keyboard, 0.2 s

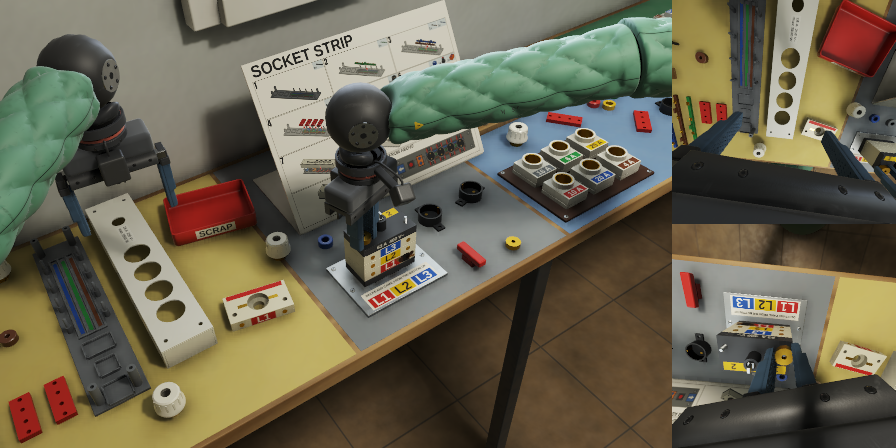R 8 645 687, 0 100 0, -63 0 -78, 22. L -314 546 650, 0 100 0, 89 0 46, 110. Camera 747, -3 67 74, 100 5 0

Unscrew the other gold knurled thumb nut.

R> q24 x22
